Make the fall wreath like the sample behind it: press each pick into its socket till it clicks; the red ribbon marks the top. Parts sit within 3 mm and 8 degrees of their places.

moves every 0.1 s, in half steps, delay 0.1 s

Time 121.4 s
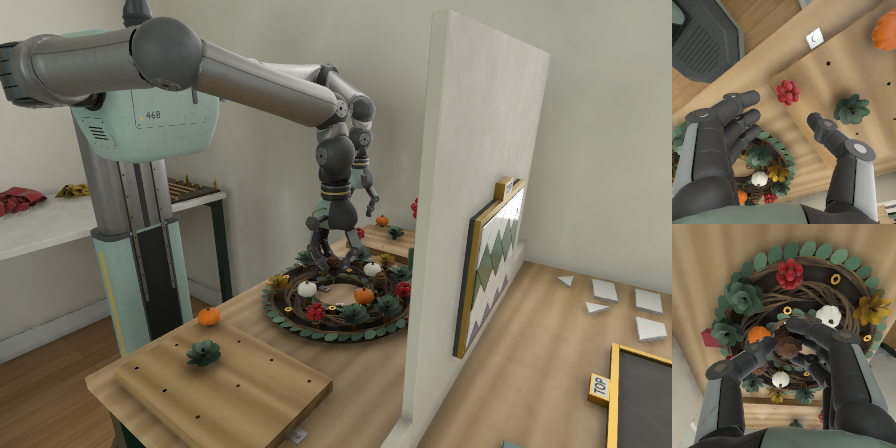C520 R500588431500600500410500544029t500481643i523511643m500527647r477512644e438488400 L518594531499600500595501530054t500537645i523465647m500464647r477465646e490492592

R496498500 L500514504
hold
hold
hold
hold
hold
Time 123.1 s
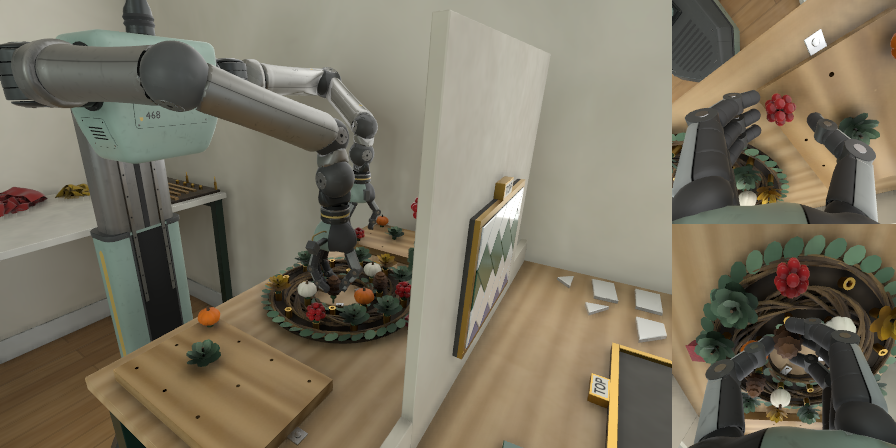C520 R500601431500600500410500544029t500481643i523510643m500527647r477512644e439496402 L519606533500600500594500533054t500537645i523465647m500464647r477465646e491496589

R496508500
Rt500522492m500469488r500493498
hold
L498498500
hold
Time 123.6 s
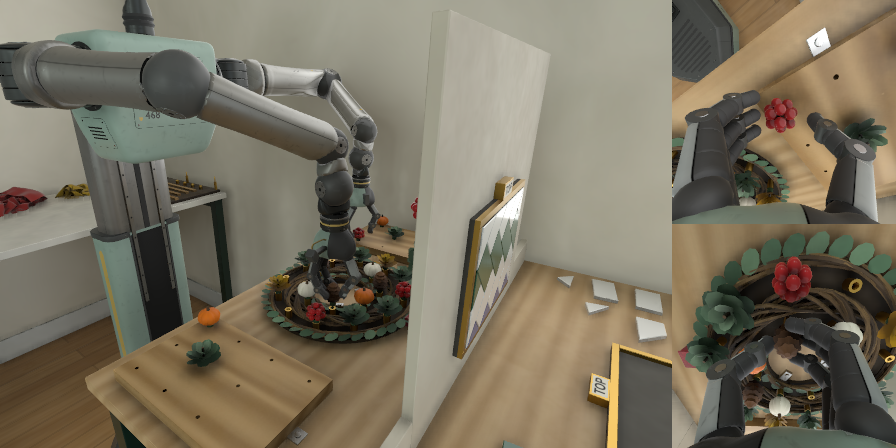C520 R499604431500600500410500544029t500480644i523510643m500527647r477511644e439498402 L519608533500600500595500533054t500537645i523465647m500464647r477465646e492496589

Rt500521491i500497499m500470488r500495497
R496506500t500519493i500498500m500471489r500496498
R496522500m500472489
R498526500t500518493 Lt500497500i500503500m500504500r500503500
R498514500r500497498 Lt500493500i500507500m500507500r500507500
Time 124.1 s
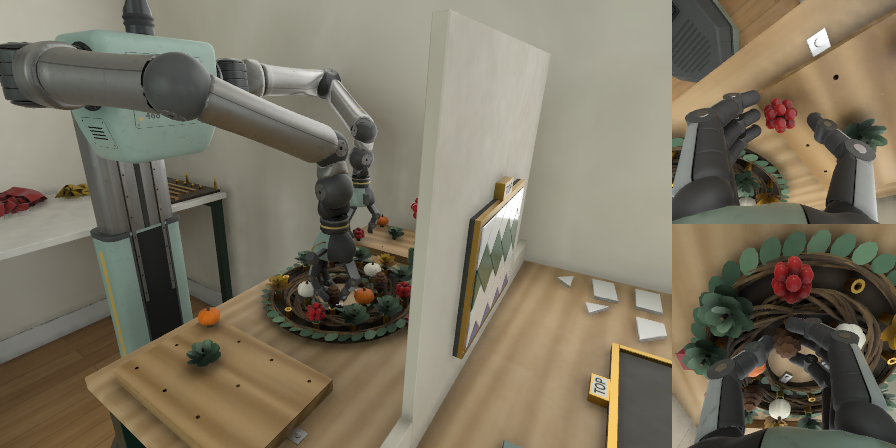C520 R499606431500600500410500544029t500480644i523511643m500527647r477511644e439500403 L519608533500600500594500533054t500537645i523465647m500464647r477465646e492496589

Rt500521490i500497499m500480495 Lt500490500i500510500m500510500r500510500
Rr500496499 Lt500489500i500511500m500511500r500511500
Rm500479495 Lt500488500i500511500m500511500r500511500
Rt500520491i500494498m500475493r500493498 Lt500493498i500503499m500504499r500502499
Rt500521490i500493497m500474492r500492497 Lt500484494i500506497m500511496r500505498
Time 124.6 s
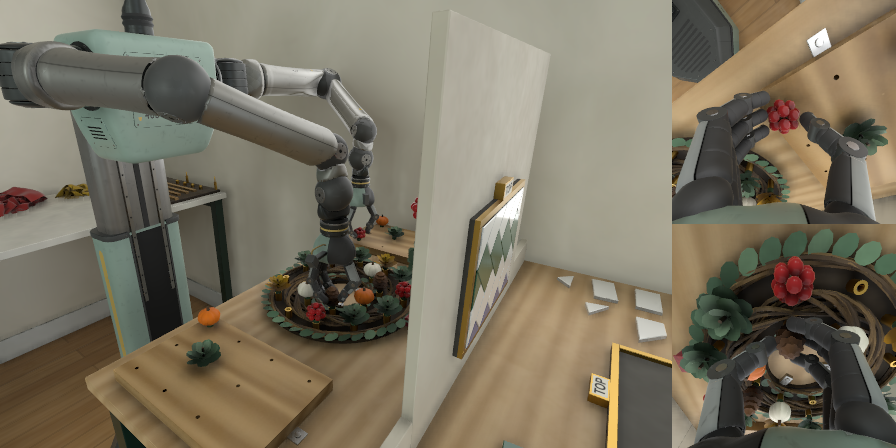C520 R499607431500600500410500544029t500483643i523512644m500529647r477512644e439500403 L519608533500600500595500533036t500527645i523477647m500473648r477477646e492496588

Lt500474488i500510495m500518493r500509496
R498506502 Lm500520493r500510496
R498494502 Lt500476490i500510498m500528492r500512497
R498490502 Li500507499m500529491r500512497
R498490502
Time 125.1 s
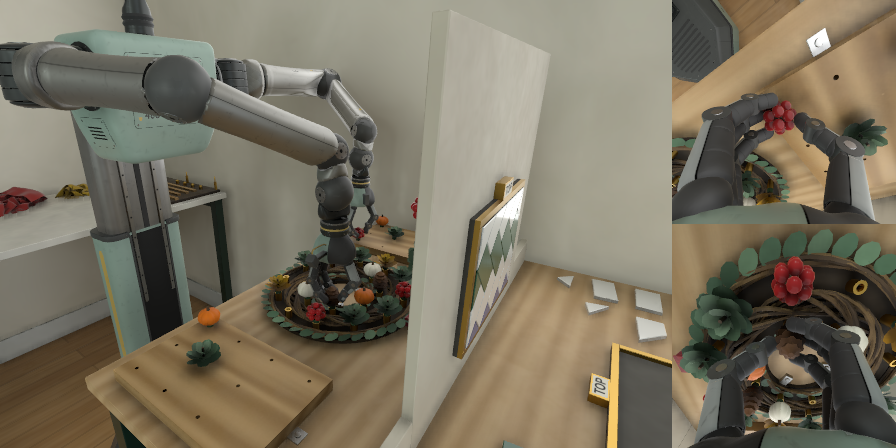C520 R499606431500600500410499544029t500483643i523512644m500529647r477511644e439500403 L519608533500600500595500533033t500521643i523485643m500470647r477481644e492497589

hold
hold
hold
hold
R498494502t500511496i500496499m500486497r500497499 L498472500
